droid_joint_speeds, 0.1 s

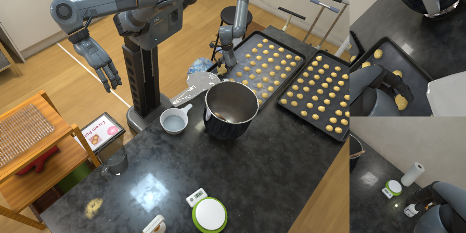R joints 136 17 86 116 76 103 74, 337 -504 484, 0 0 -100, 100 0 0, 96, tips 17 -13 122, 29 106 124, 6 107 125, -18 107 121. L joints 68 84 -79 126 -112 60 -123, 420 169 82, -26 3 -97, -96 12 26, 25, tips 17 -18 123, 26 -74 125, 6 -44 75, -13 -40 67. Torso joints 732. Camera 902 -769 1111, -37 41 -83, 72 69 2

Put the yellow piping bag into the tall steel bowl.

[0.00, 0.00, 0.00, 0.00, 0.00, 0.00, 0.00, 0.00, 0.000, 0.000, 0.000, 0.000, 0.000, 0.000, 0.000, 0.000, 0.000, 0.000, 0.000, 0.000, -0.07, -0.03, -0.04, 0.01, -0.12, -0.04, 0.07, 0.74, 0.000, 0.000, 0.000, 0.000, 0.000, 0.000, 0.000, 0.000, 0.000, 0.000, 0.000, 0.000, 0.000]
